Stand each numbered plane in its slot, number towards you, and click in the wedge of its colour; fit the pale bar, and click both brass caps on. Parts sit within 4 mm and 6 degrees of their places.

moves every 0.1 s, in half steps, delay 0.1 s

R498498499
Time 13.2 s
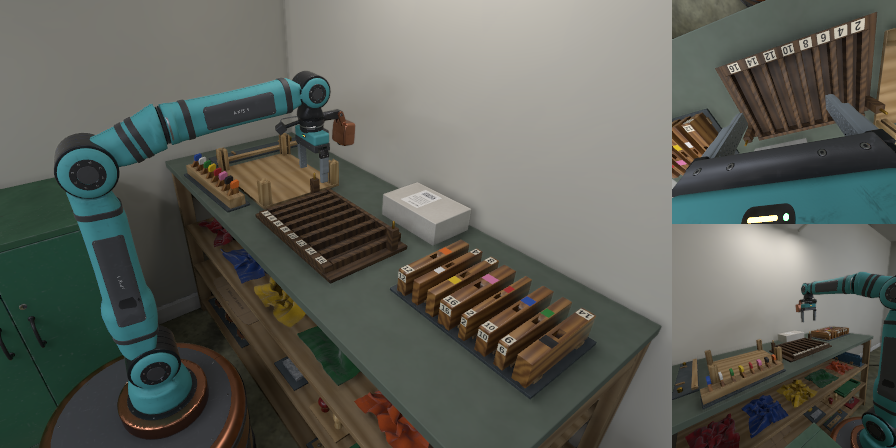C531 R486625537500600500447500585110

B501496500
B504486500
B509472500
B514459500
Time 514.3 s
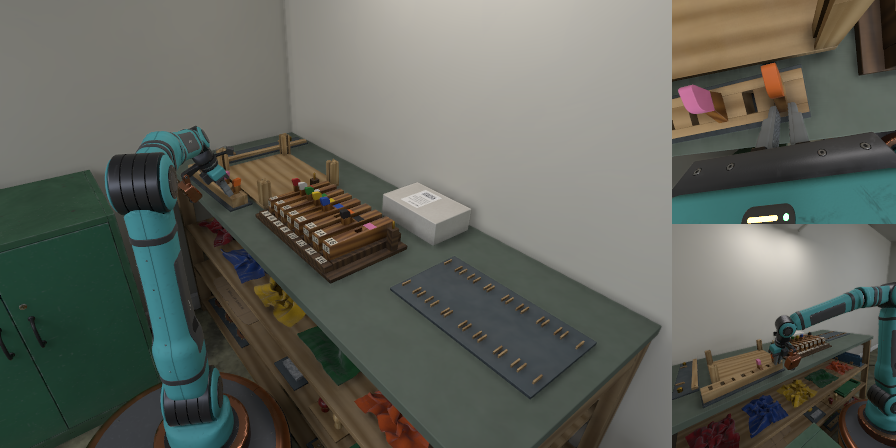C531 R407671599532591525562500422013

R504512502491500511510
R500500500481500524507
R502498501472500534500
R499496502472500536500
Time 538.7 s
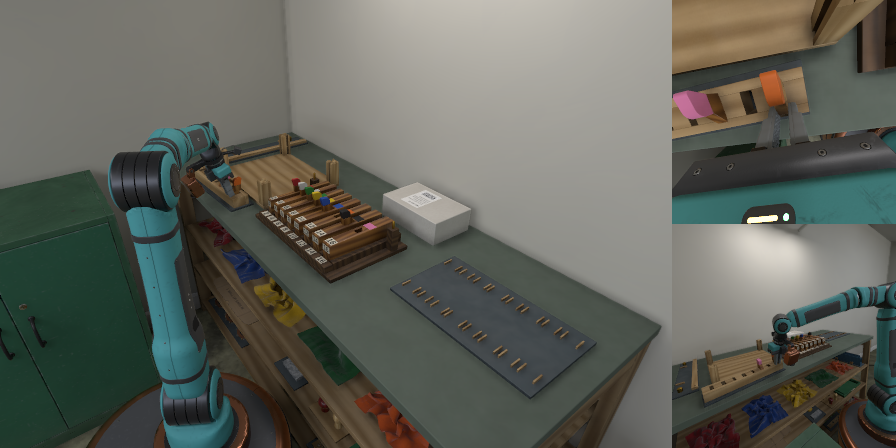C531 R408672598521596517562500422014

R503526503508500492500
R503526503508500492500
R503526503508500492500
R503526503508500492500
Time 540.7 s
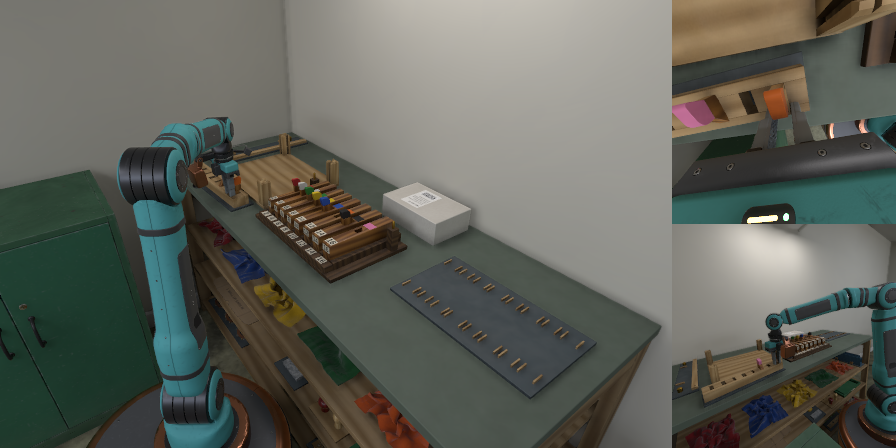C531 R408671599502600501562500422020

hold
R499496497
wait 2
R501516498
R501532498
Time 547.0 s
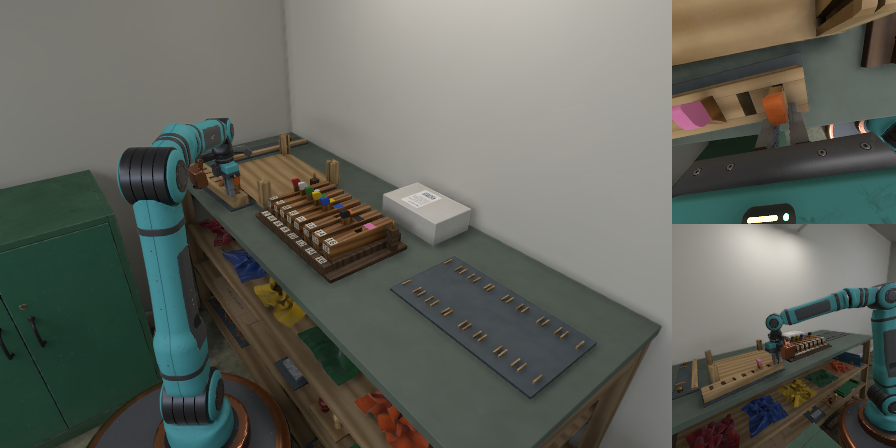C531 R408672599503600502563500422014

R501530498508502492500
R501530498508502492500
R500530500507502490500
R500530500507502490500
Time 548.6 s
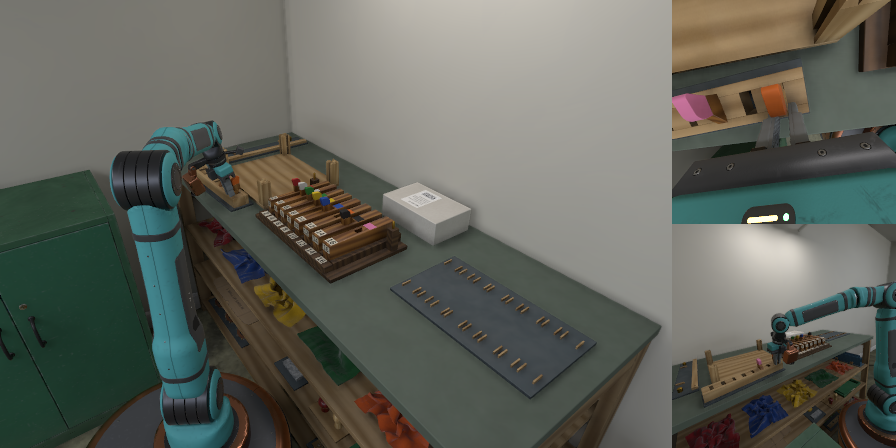C531 R408672599518597515562500422014

R502528501506502492500
R502528501506502492500
R502528501508500492500
R502528501508500492500
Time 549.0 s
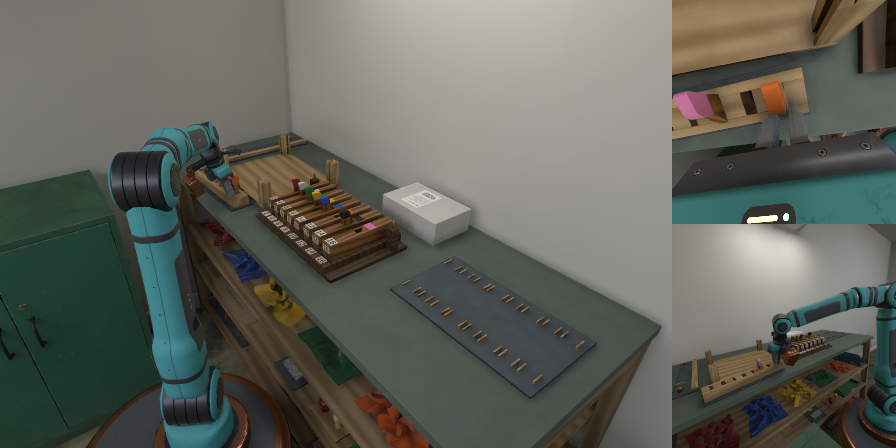C531 R408672599522596518562500422014

R504528502506500492500
R504528502505500493500
R504528502505502493500
R504528502506502492500
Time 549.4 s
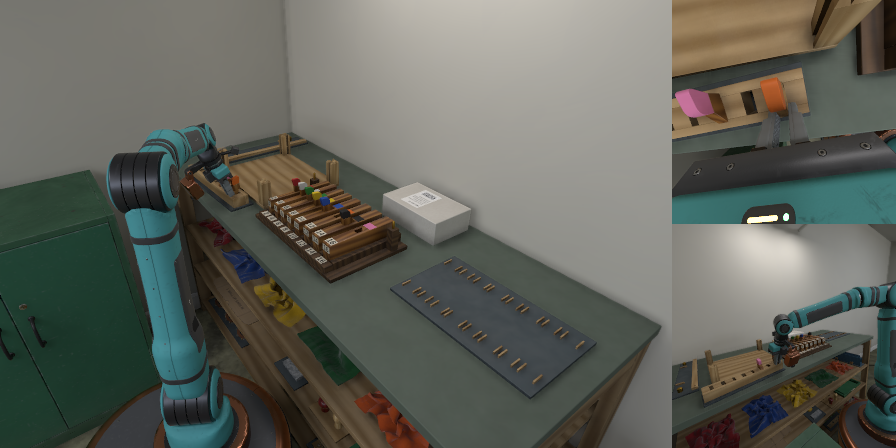C531 R408671599526594521563500422014

R504528502506502492500
R504526502506500492500
R504526502506500492500
R504526502505500493500
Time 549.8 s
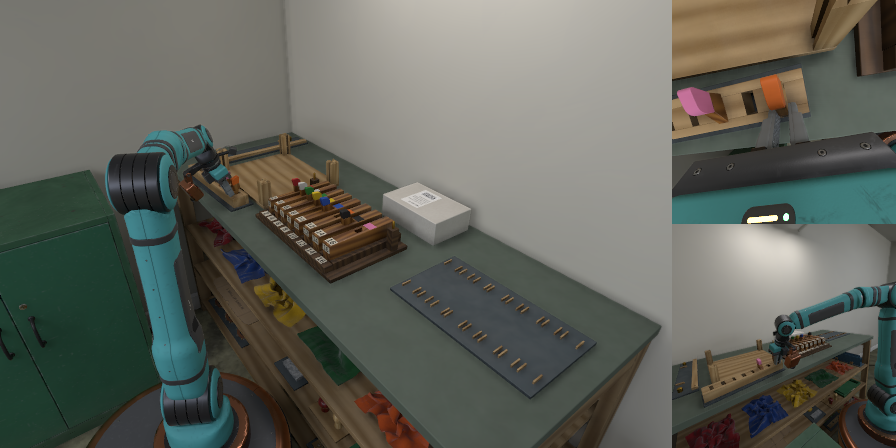C531 R408671599529593524562500422014

R504526502504500495500
hold
hold
R503508499501502498510
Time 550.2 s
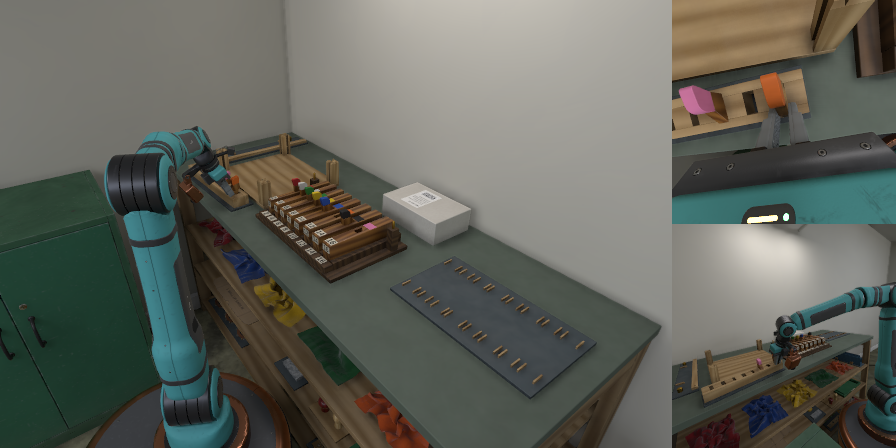C531 R408671599532591526563500422014

R499492497501502498507
R499490497
R502490496499500502500
R506496501491500511500
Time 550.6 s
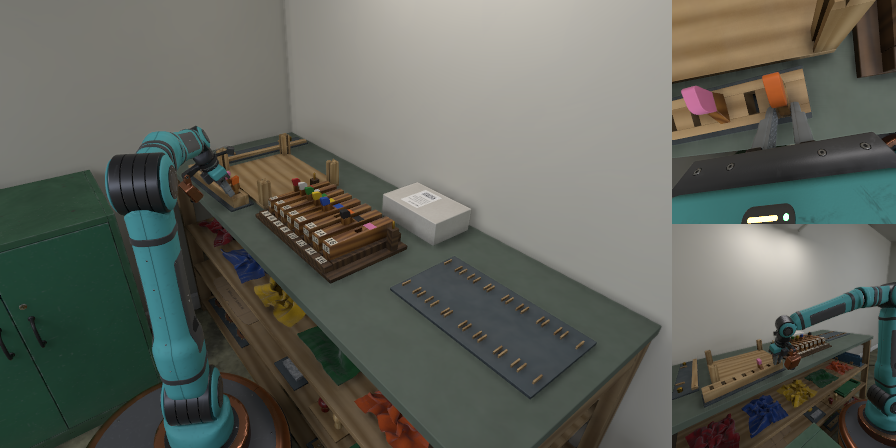C531 R408671599533591526562500422021

R514502508481500524500
R519504512475500533500
R520502515472500536500
R519500512472500536500
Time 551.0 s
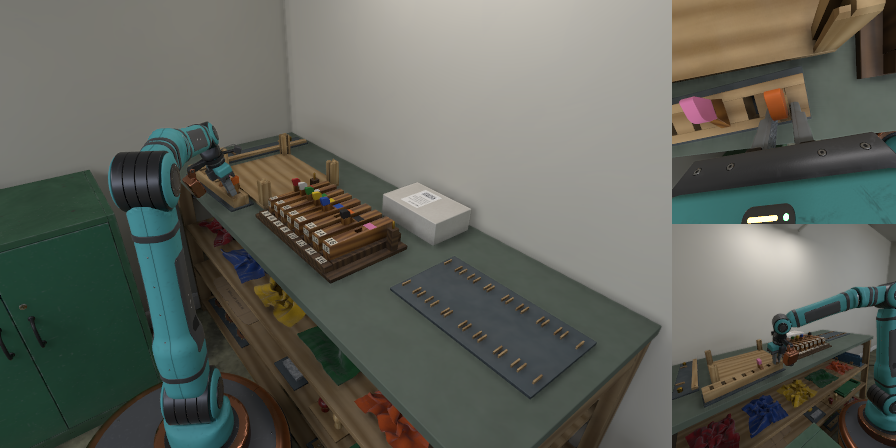C531 R410671600522596517562500422021

R519500512472500534500
R512498507484500523500
R506496502493500512500
hold
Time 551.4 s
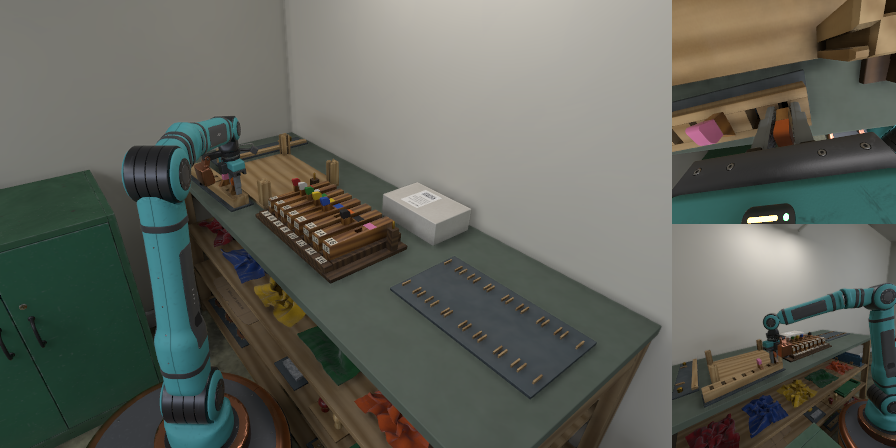C531 R414672603502600502562500422021

hold
hold
R479500482
R463500469
R463498469
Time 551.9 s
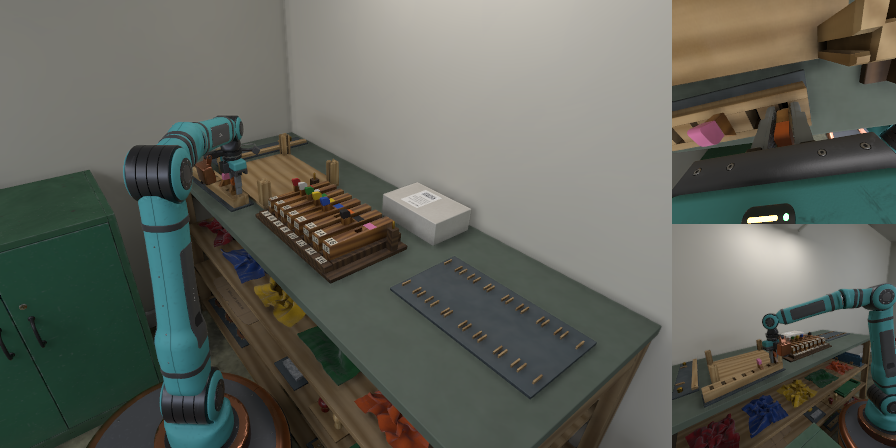C531 R413672602500600501562500422021

R481500483
R495516496
R499530497
R499532497501500498500
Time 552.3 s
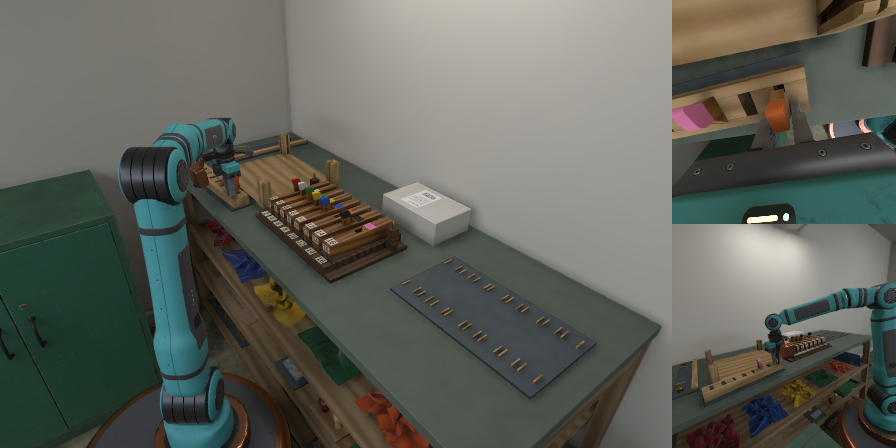C531 R409672599501600501562501422021

R499532497502500496480
R501532498504500495500
R501532498505500493500
R500532500506500492500
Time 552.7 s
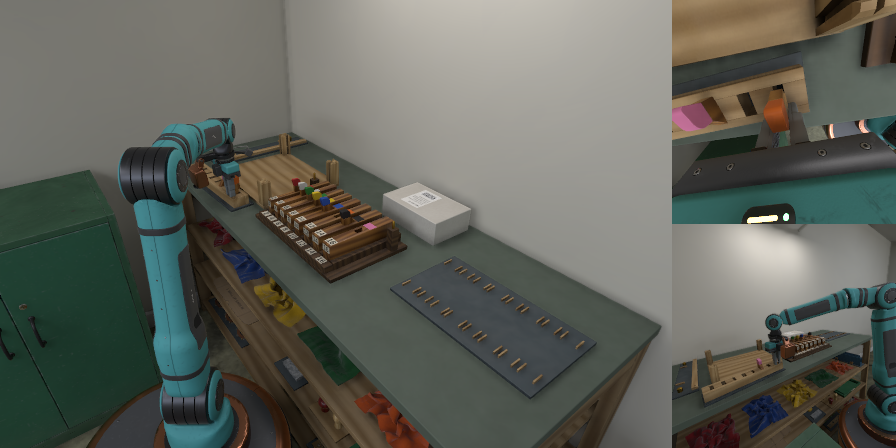C531 R409672599502600502562500422014

R500530500507500490500
R500530500508500491500
R500530500508500491500
R500530500509500489500
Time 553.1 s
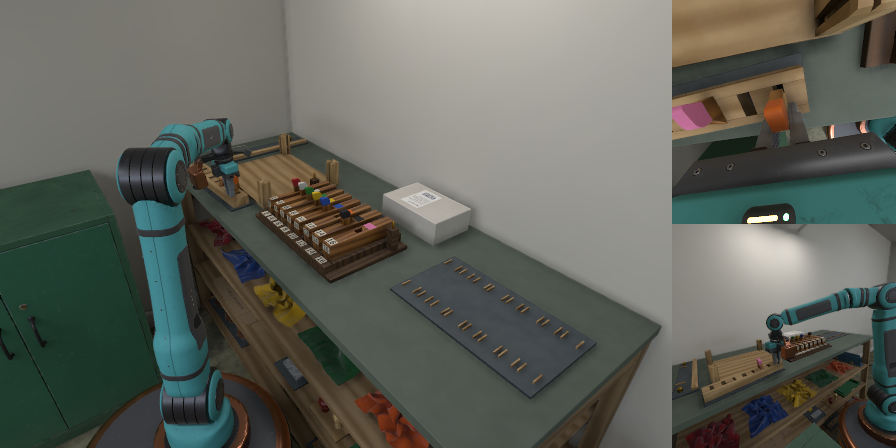C531 R409672599505600504562500422014

R499530502509500489500
R501530503509500489500
R501530503509500489500
R501530503509500489500
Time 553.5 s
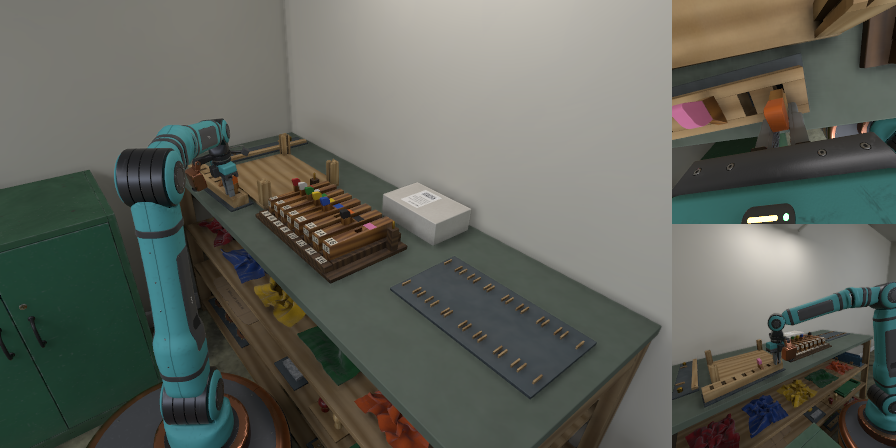C531 R408672598508599507562500422014

R501530503509500489500
R503530503509500489500
R503530503509500489500
R503530503509500489500
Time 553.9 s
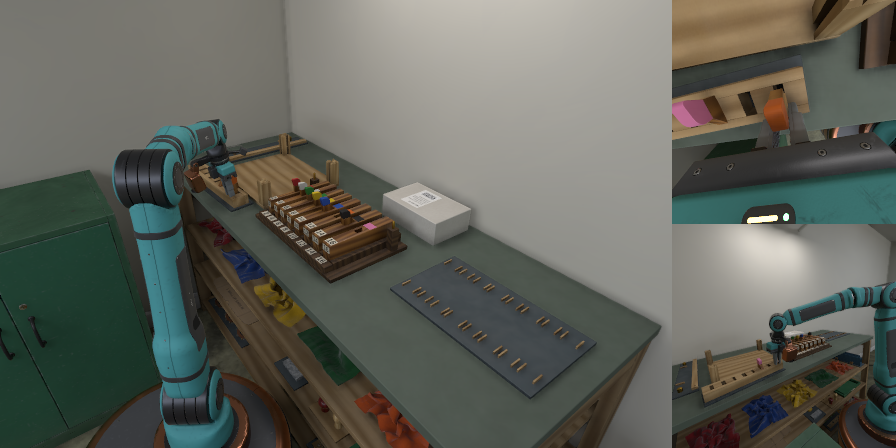C531 R408672598512599510562500422014

R503530503509500489500
R503530503509500489500
R503530503509498489500
R503530503509498489500
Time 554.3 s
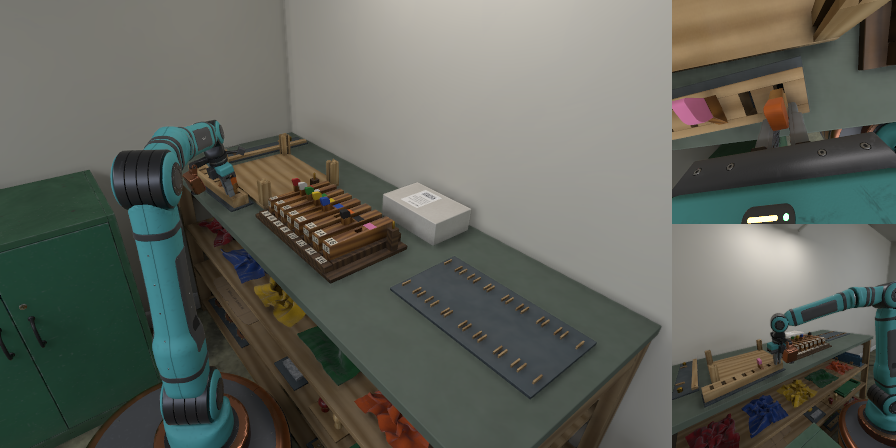C531 R408672598516598513562500422014

R503530503509498489500
R503530503509500489500
R503530503509500489500
R503530503509498489500
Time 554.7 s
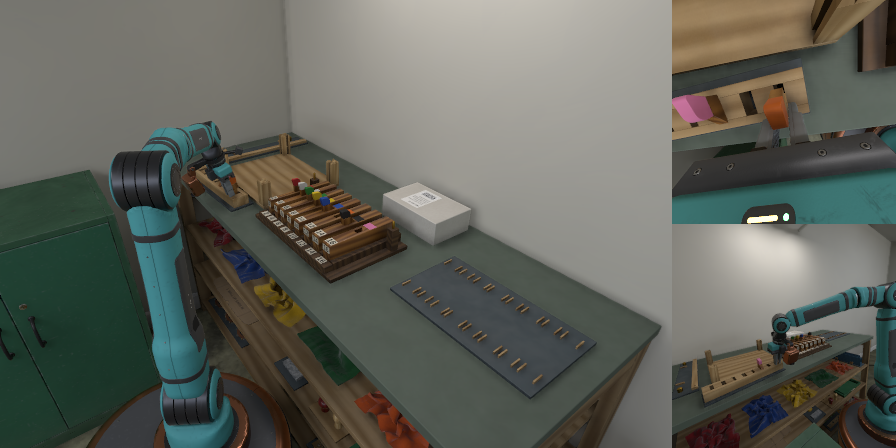C531 R408672598520597516562500422014

R503530503509498489500
R503528503507500490500
R503530503506500492500
R503528503506500492500
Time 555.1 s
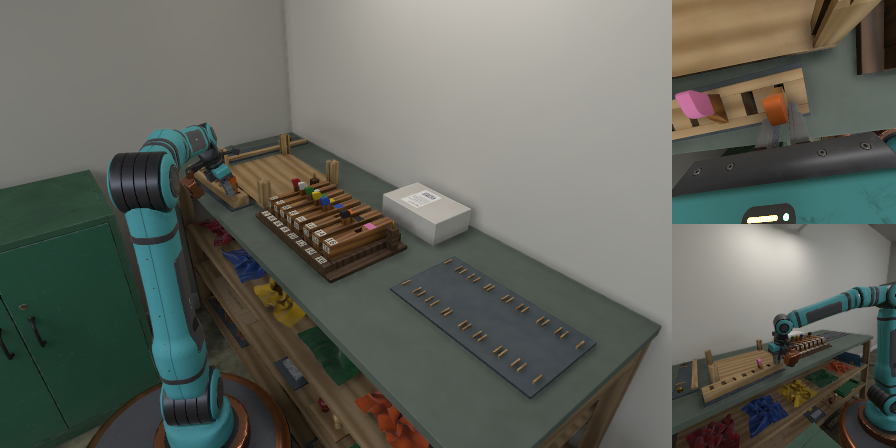C531 R409671599525595520562500422014

R503528503506500492500
R503528503506500492500
R503528503506498492500
R503528503506498492500
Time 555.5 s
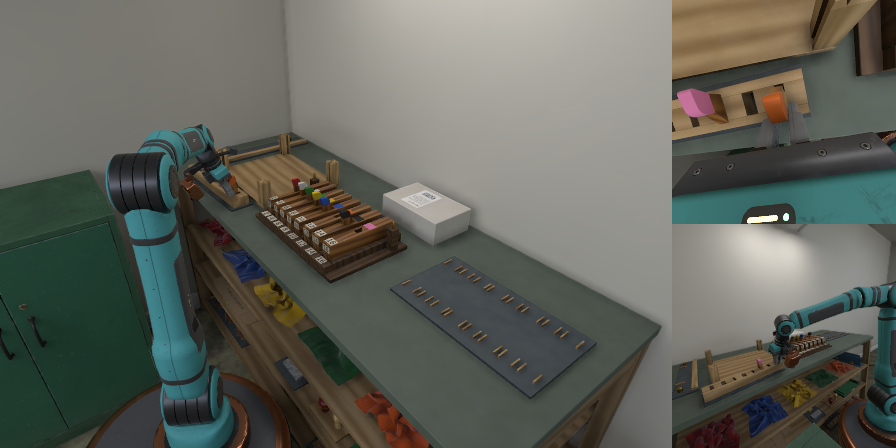C531 R409671599529593523562500422014

R503528503505498493500
R503528503504500495500
hold
hold
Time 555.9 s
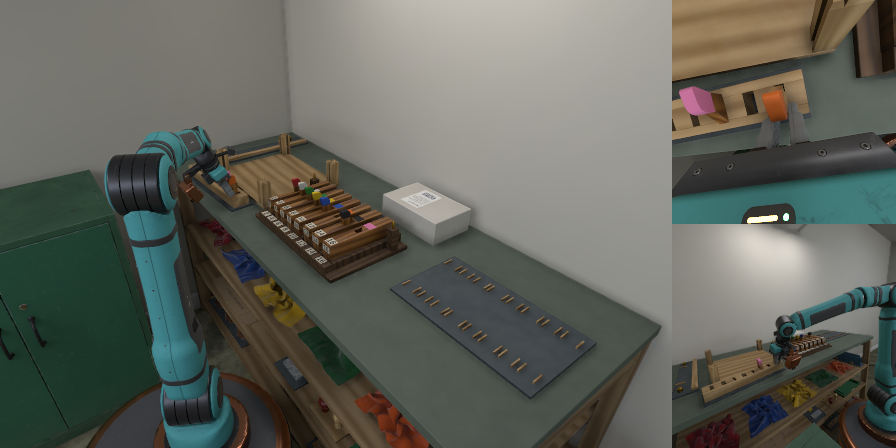C531 R409671599532591526562500422014

hold
R500510500500500500510
R498494499500500500506
R499490497
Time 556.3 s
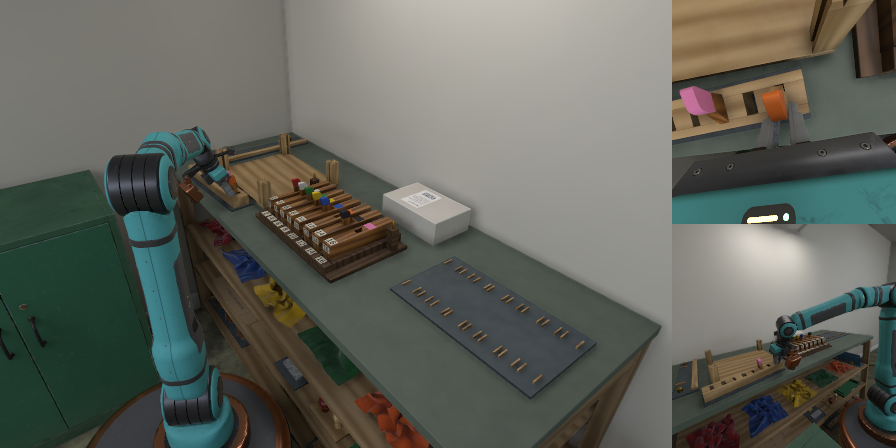C531 R408671599532591526562501422022

R501492498499500502500
R506496501491500511500
R511502505482500523500
R515504511475500533500
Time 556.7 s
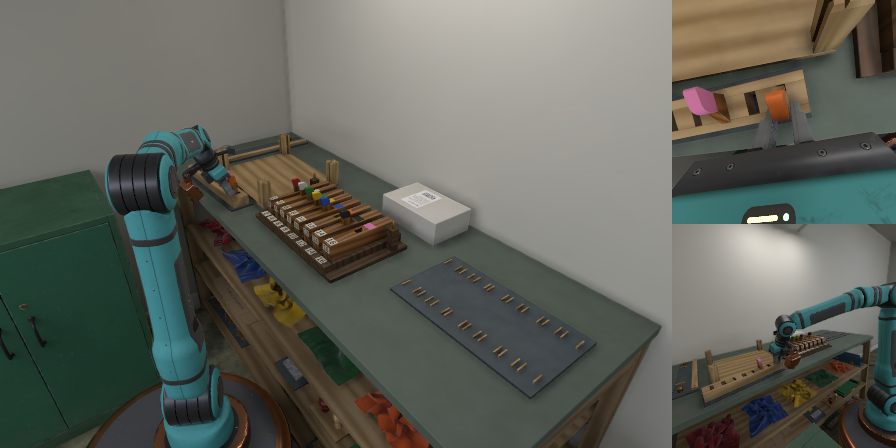C531 R409671599531592525562500422020

R515504511472500536500
R515500511472500536500
R515498511472500534500
R510498507482500523500
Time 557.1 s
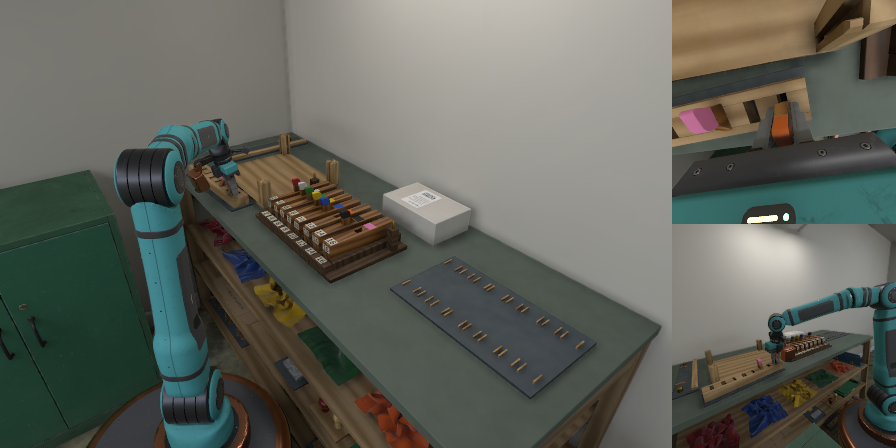C531 R411672601511599509562500422020

R506498502491500511500
hold
hold
hold
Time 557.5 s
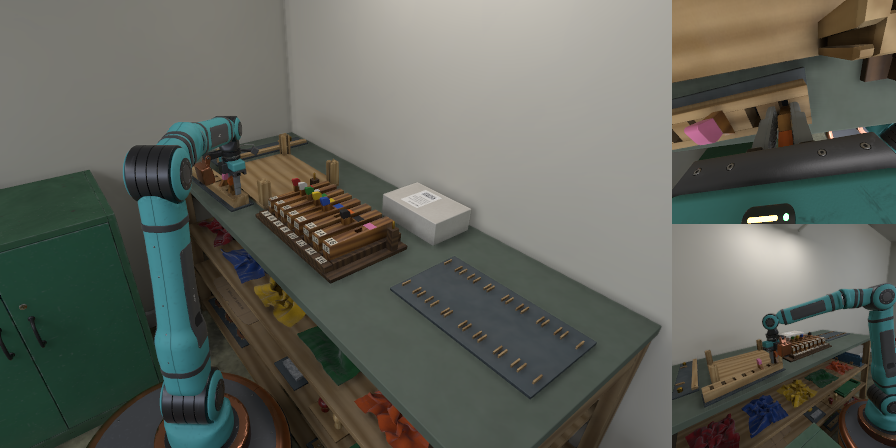C531 R413672602501600500562500422020

R501514498
R502530496
R502530496499500502500
R502530496496500505480
R502530496495500507500
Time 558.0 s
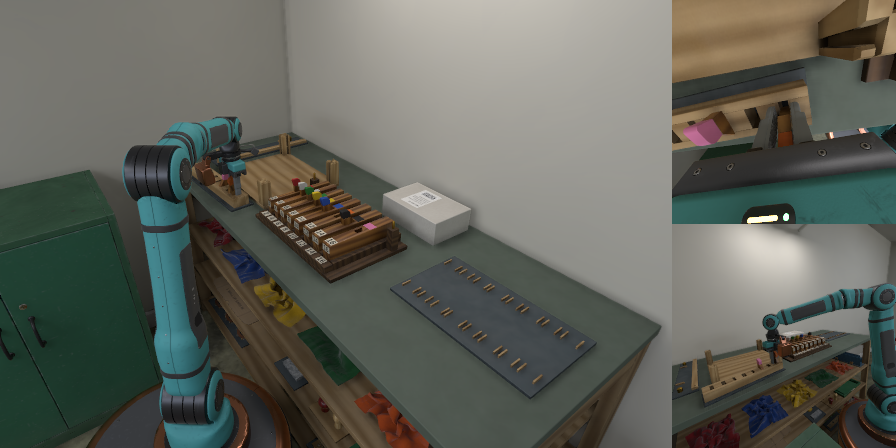C531 R413672602500600501562500422020

R499528497495500507500
R498528499492500508500
R498528499492500508500
R498528499492500509500
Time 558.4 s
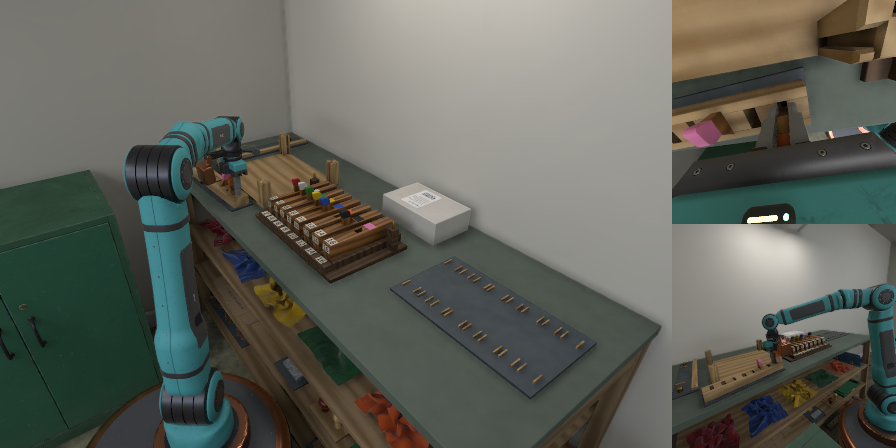C531 R413672602498600499562500422014

R499528497491500511500
R499528497491500511500
R497528497491500511500
R497528497491500511500
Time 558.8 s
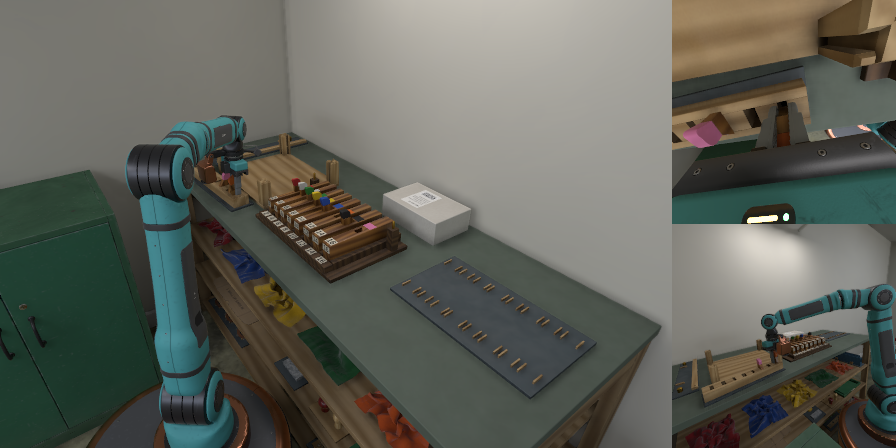C531 R413672602495600496562500422014

R497528497490500513500
R497528497490500513500
R497528497490500513500
R497528497490500513500
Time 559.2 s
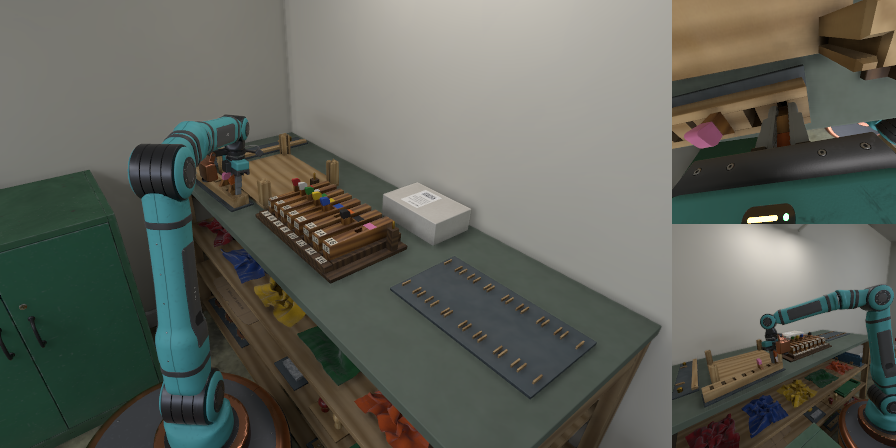C531 R413672602491599494562500422014

R497528497490500513500
R497528497491500511500
R497528497491500511500
R497528497491500511500
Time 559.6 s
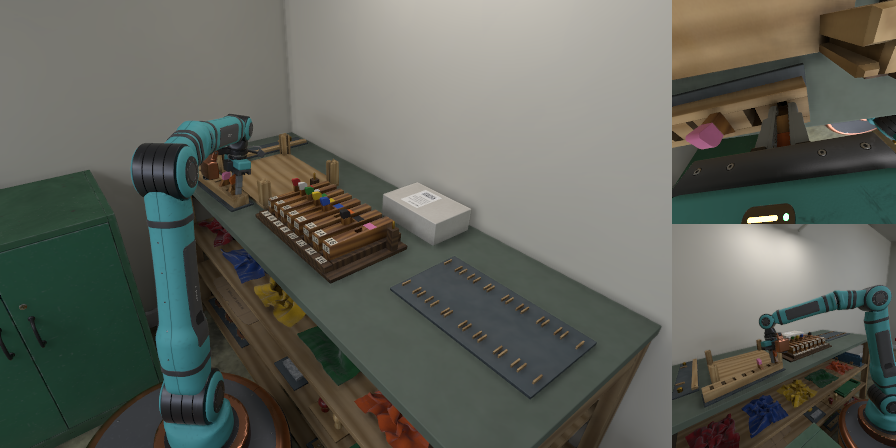C531 R413672602487599490562500422014

R497526497491500511500
R497526497491500511500
R497526497491500511500
R495526496491500511500
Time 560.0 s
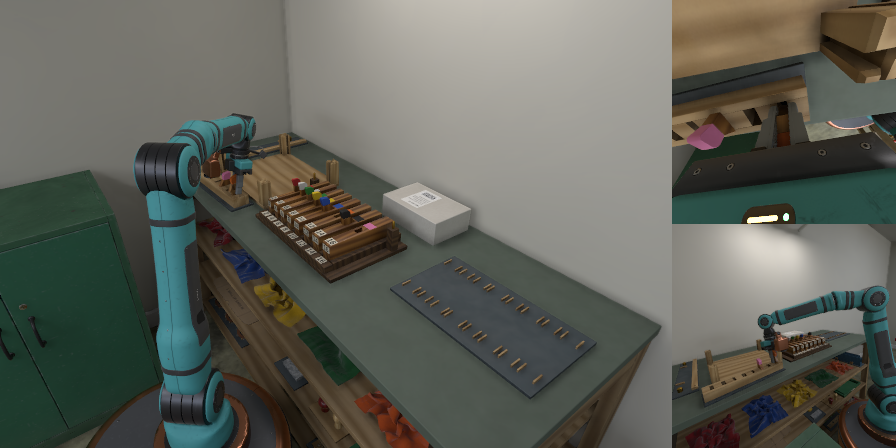C531 R413672602483598487562500422014

R495526496491500511500
R495526496491500511500
R495526496492500509500
R495526496492500509500
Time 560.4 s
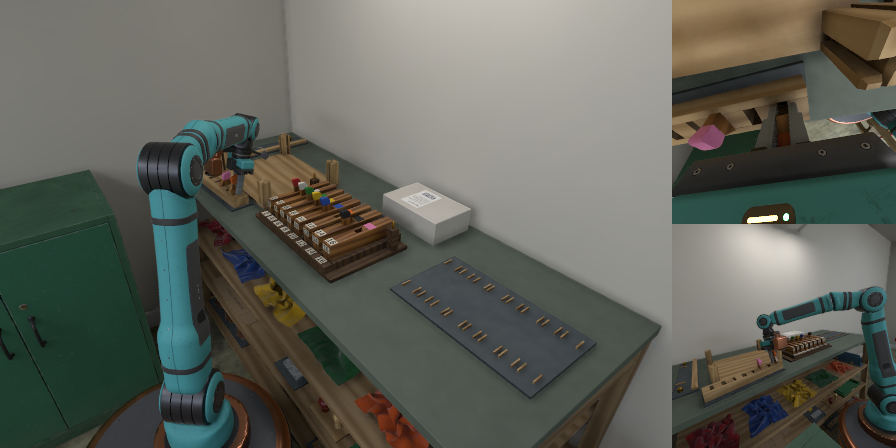C531 R413672602479596484562500422014

R495526496492500509500
R495526496492500509500
R495526496492500509500
R495526496491500511500
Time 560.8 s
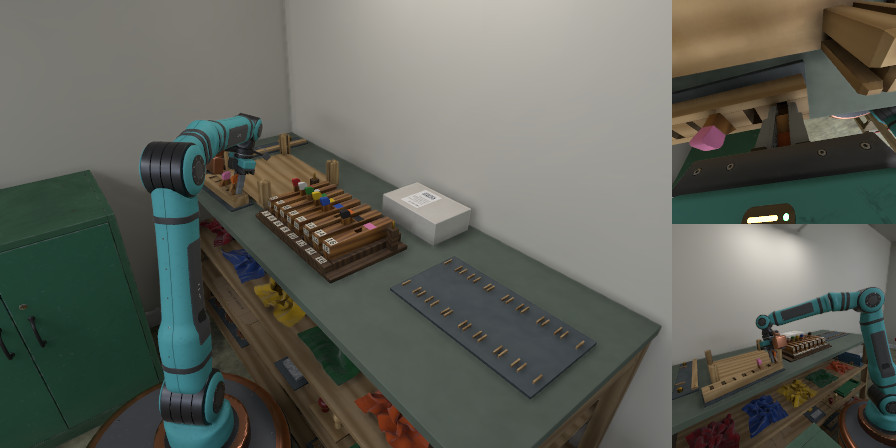C531 R413672602476595481562500422014

R495526496491500511500
R495526496492500509500
R495526496492500509500
hold
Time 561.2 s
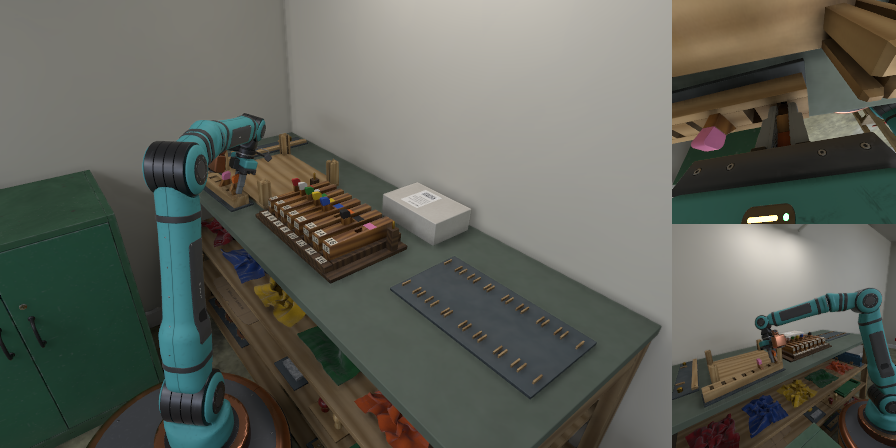C531 R413671602472593478562500422014

hold
hold
R497508497497500501510
R499492497499500502506
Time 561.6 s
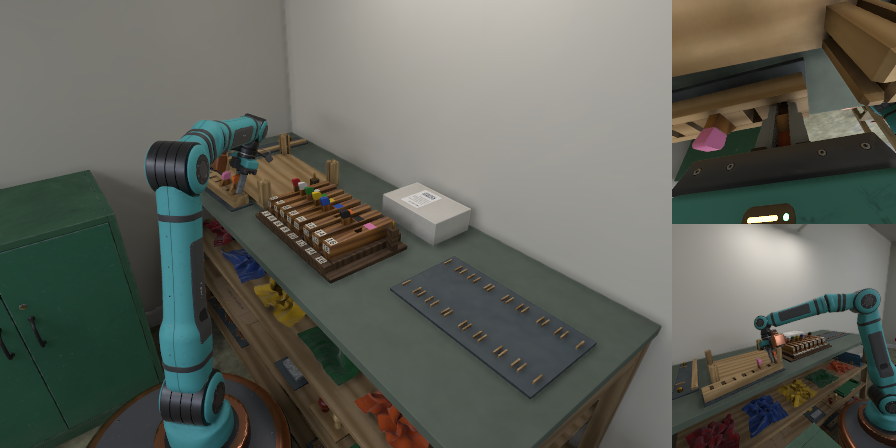C531 R413671602469592476562500422014

R499488497499500502500
R497488497503500499500
R493494491509500489500
R486502487519500476500
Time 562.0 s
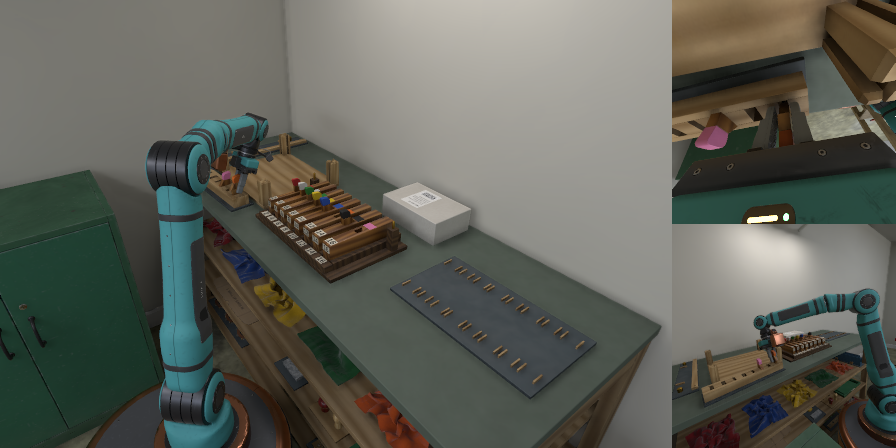C531 R413670602469592475562500422020

R483504484525500467500
R481500483528500464500
R483500484530500465500
R485500485529500467500
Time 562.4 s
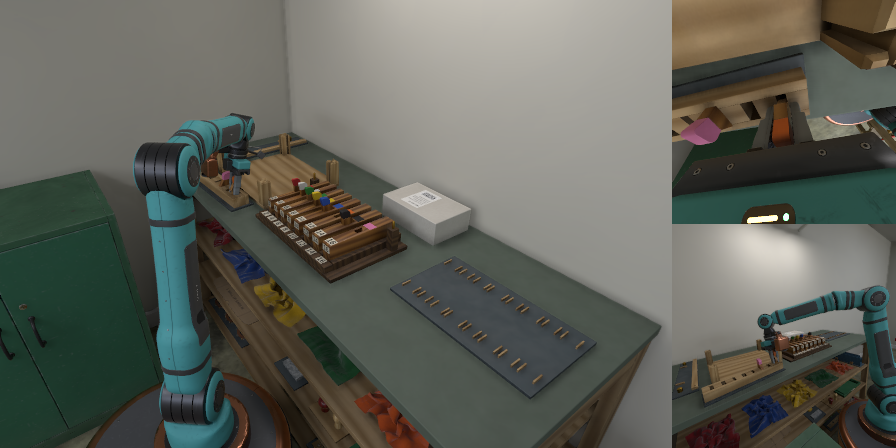C531 R411671600485598487562499422020

R489498489521500476500
hold
hold
hold
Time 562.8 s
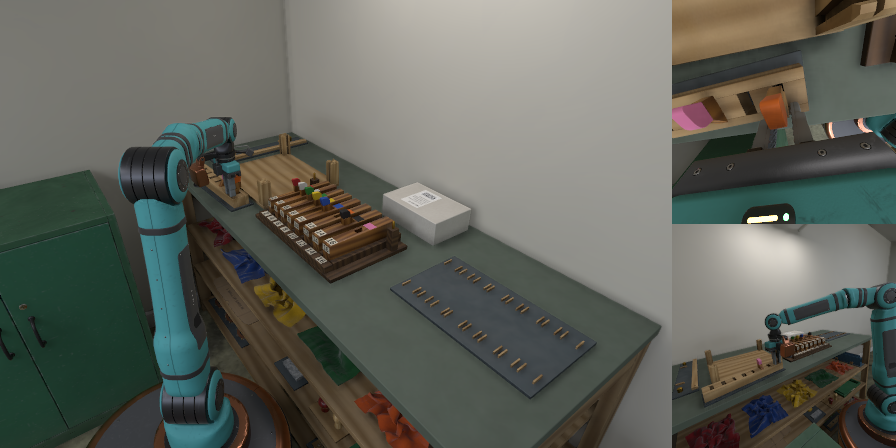C531 R409672599500600501562500422020

hold
R522496516
R541496532
R541496532
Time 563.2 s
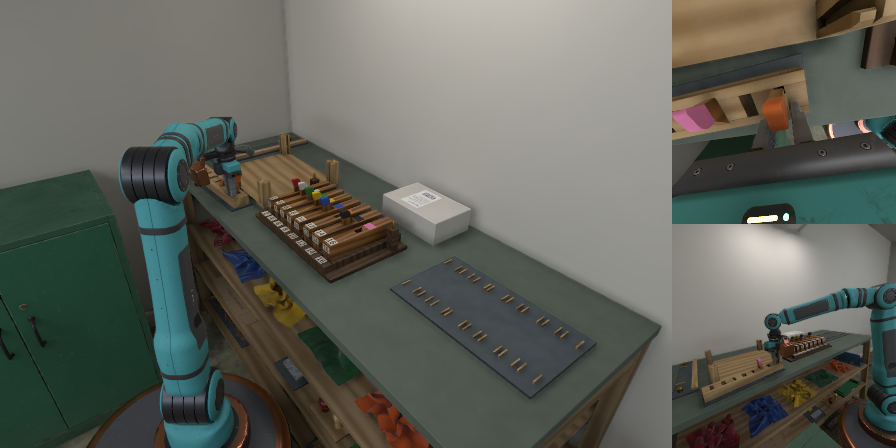C531 R410671600500600501562500422020

R522500516
R504514502
R499528497
R499528497497500501500
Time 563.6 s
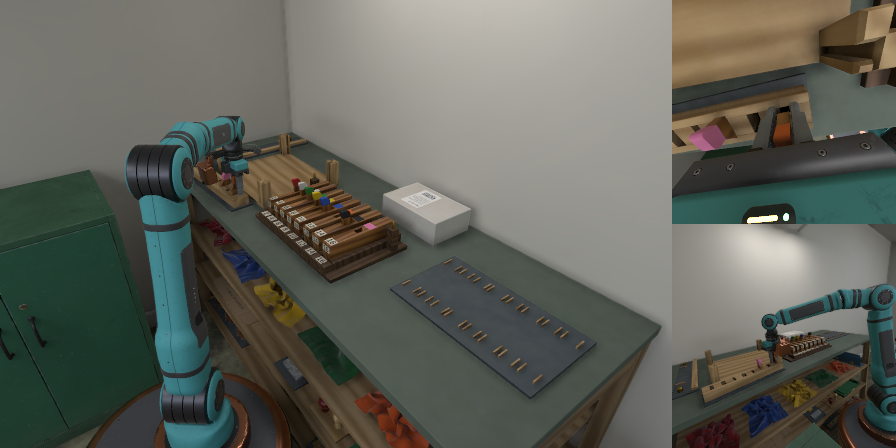C531 R414672604500600501562500422020

R499528497496500505481
R499528497495500507500
R498528499494500508500
R498528499492500508500
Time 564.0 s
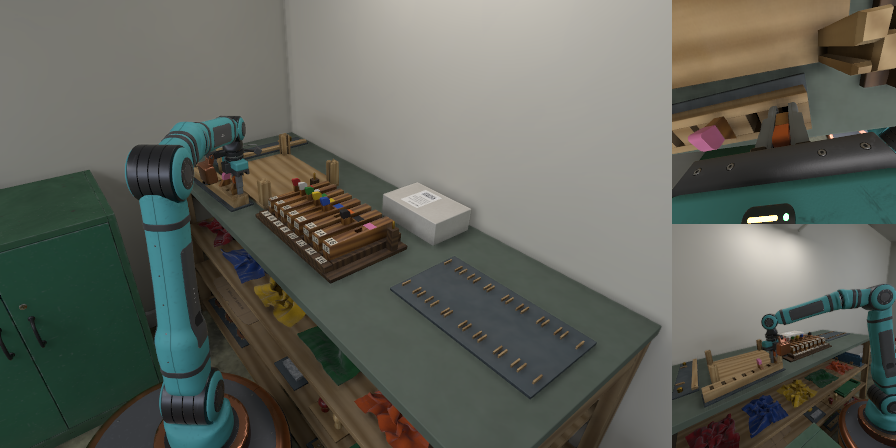C531 R415672603499600500562500422014

R496528498492500509500
R496528498492500509500
R496528498492500509500
R496528498491500511500
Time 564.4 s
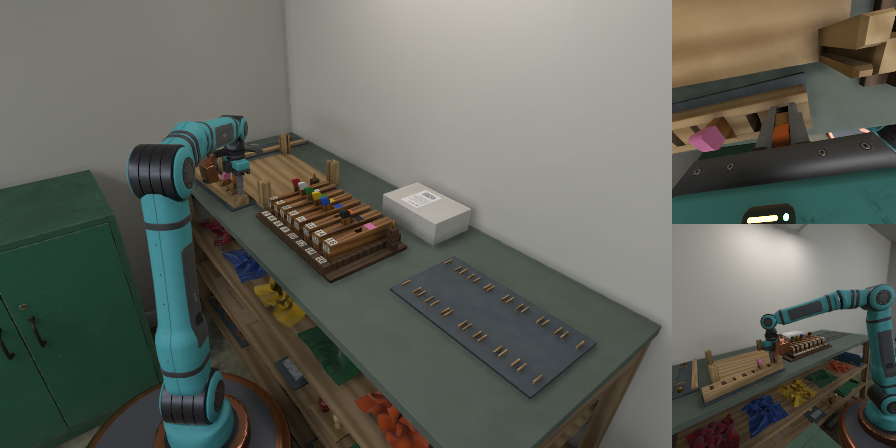C531 R415672603496600497562500422014

R496528498491500511500
R496526498491500511500
R496526498491500511500
R496526498491500511500
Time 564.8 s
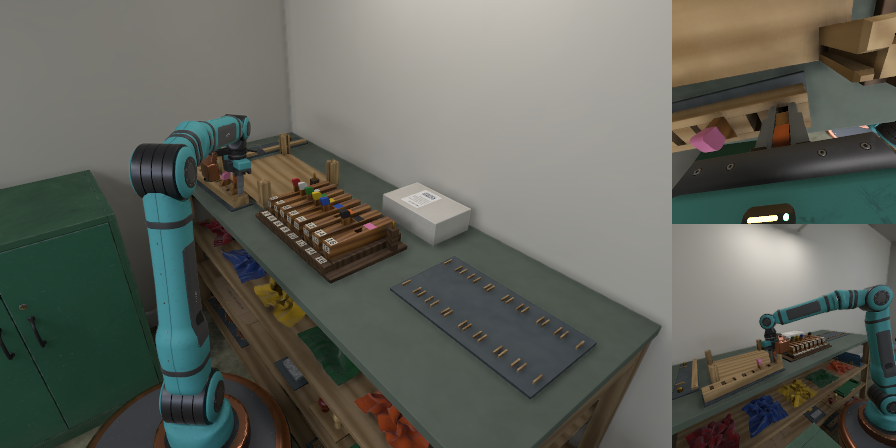C531 R415672603493600494562500422014

R496526498491500511500
R496526498491500511500
R496526498492500509500
R494526498492500509500
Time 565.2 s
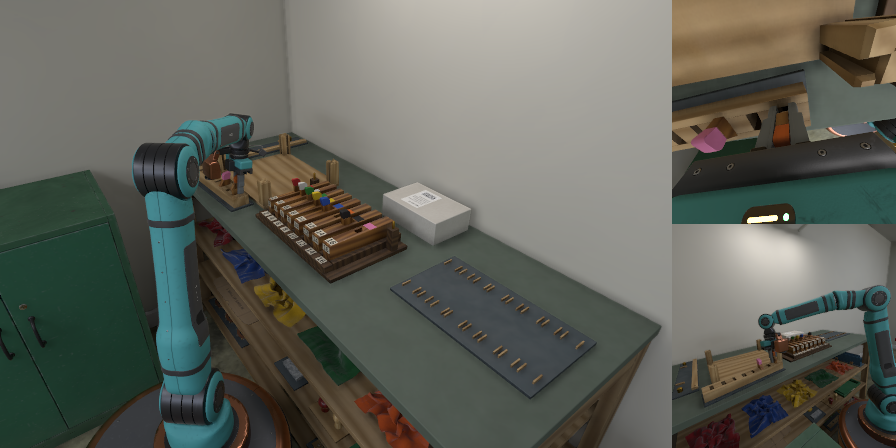C531 R415672603489599491562500422014

R494526498492500509500
R494526498491500511500
hold
R494526498494500508500
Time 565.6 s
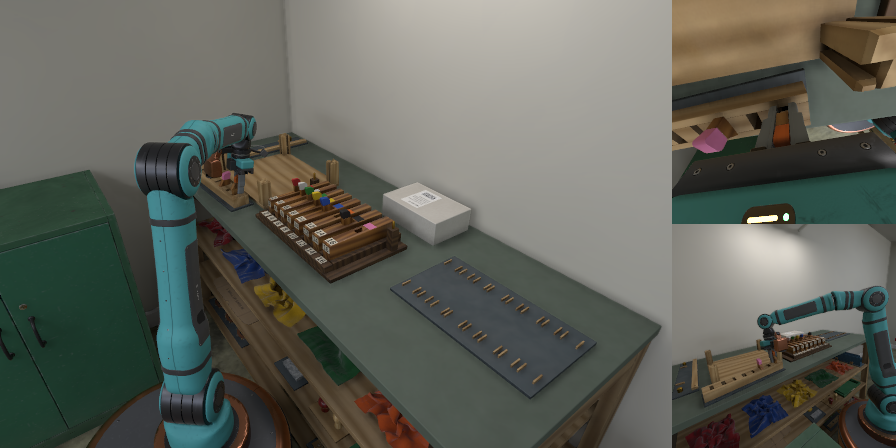C531 R415672603485598488562500422014

R494526498495500507500
hold
hold
R496508498497500503510
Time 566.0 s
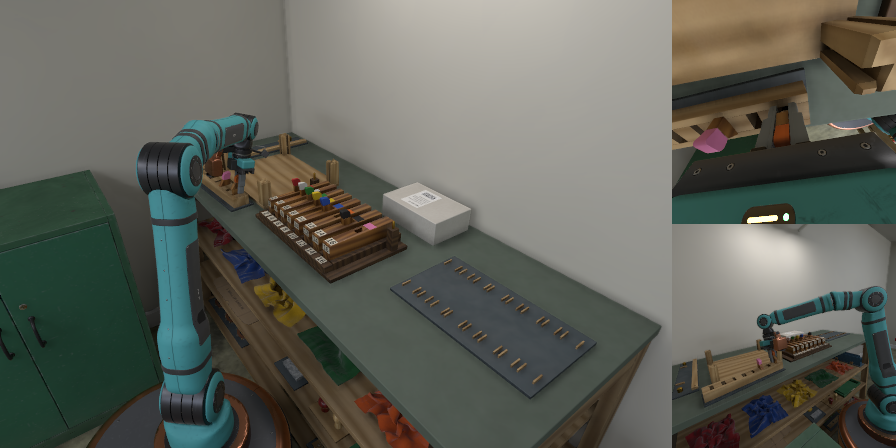C531 R415672603484598487562500422014

R498490499497500503506
R498488499
R495488496500500500500
R488494486508500492500
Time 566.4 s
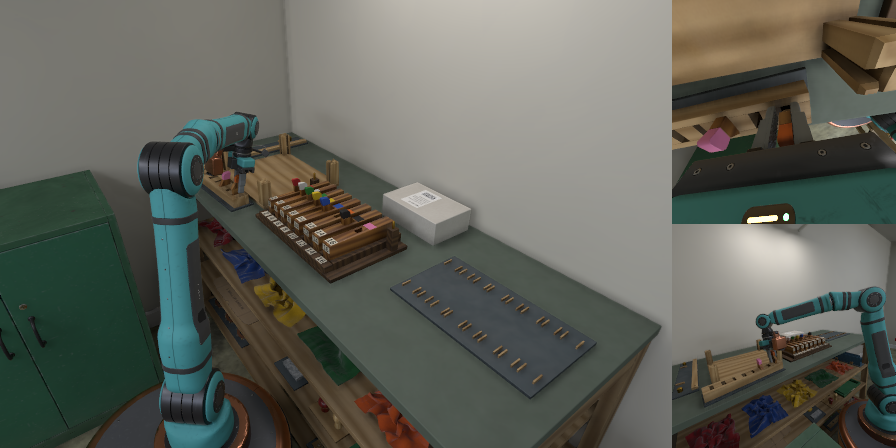C531 R414671604483597485563499422020

R477498477517500481500
R469500471523500473500
R466500472525500472500
R477498482518500479500
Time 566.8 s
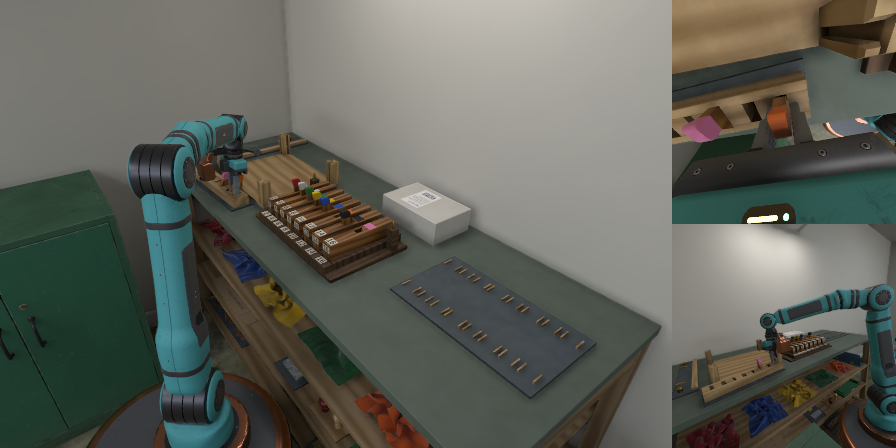C531 R411671601494600495562500422020

hold
hold
hold
hold
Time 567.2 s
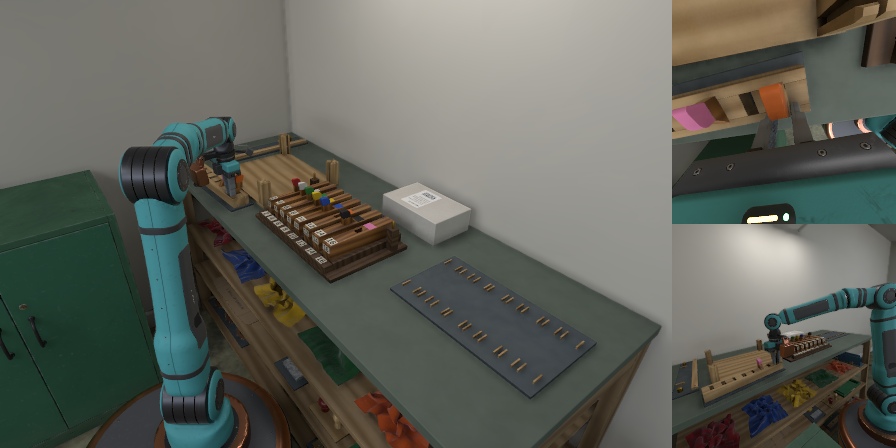C531 R409672599501600500562500422020

hold
R501516498
R501534498
R501532498501500498500
R501530498502500496480
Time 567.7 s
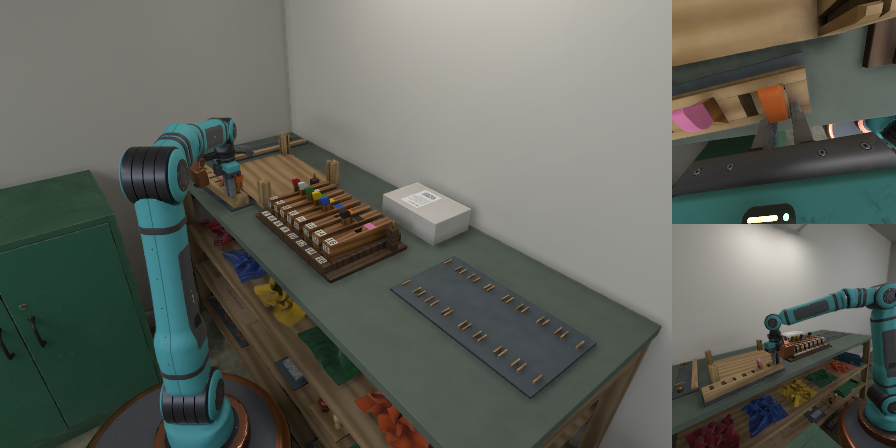C531 R409672599501600501562500422020

R503530499504500495500
R503530499505500493500
R500530500506500492500
R500530500506500492500
